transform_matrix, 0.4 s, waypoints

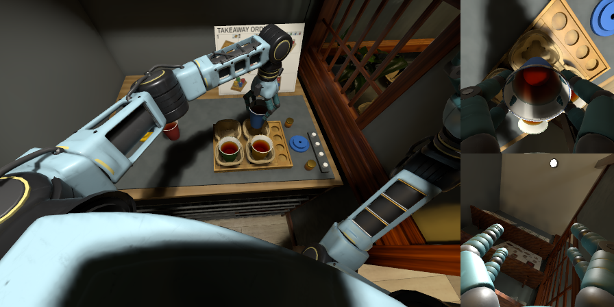R 370 -230 1409, 10 33 94, 4 -94 33, 85, tips 18 -50 131, 19 50 131, -19 50 131, -19 -50 131. L 568 44 1031, -2 0 -100, -41 -91 1, 56, tips 19 35 131, 19 -37 131, -19 -37 131, -19 36 131. Base. Head 17 60. Camera 118 18 1470, 47 15 -87, 29 -96 0
right matrix: -0.995 0.039 0.097 0.370 -0.005 -0.944 0.329 -0.230 0.104 0.326 0.940 1.409; gripper: 0.085; thumb: 0.018 -0.050 0.131; index: 0.019 0.050 0.131; middle: -0.019 0.050 0.131; ring: -0.019 -0.050 0.131
left matrix: 0.912 -0.410 -0.021 0.568 -0.410 -0.912 0.001 0.044 -0.019 0.007 -1.000 1.031; gripper: 0.056; thumb: 0.019 0.035 0.131; index: 0.019 -0.037 0.131; middle: -0.019 -0.037 0.131; ring: -0.019 0.036 0.131
base: 0.000 0.000 0.000
head: 0.299 1.048

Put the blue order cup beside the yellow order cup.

right matrix: -0.994 0.044 0.099 0.369 -0.008 -0.942 0.336 -0.229 0.108 0.333 0.937 1.410; thumb: 0.018 -0.051 0.131; middle: -0.019 0.051 0.131
left matrix: 0.911 -0.412 -0.002 0.574 -0.412 -0.911 -0.002 0.040 -0.001 0.002 -1.000 1.013; gripper: 0.042; thumb: 0.019 0.024 0.129; index: 0.019 -0.020 0.128; middle: -0.019 -0.020 0.128; ring: -0.019 0.021 0.128
base: 0.000 0.000 -0.001
